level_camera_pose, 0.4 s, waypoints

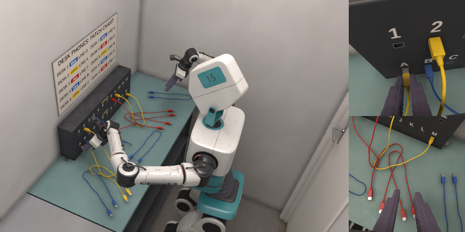R 109 1257 1662, -41 91 5, 11 0 99, 28. L -292 1405 1286, -54 81 21, 38 1 93, 13. Camera 1472, 8 66 75, 99 -12 0
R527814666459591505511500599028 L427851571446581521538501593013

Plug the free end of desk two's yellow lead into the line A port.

L425851572446581521538501593000
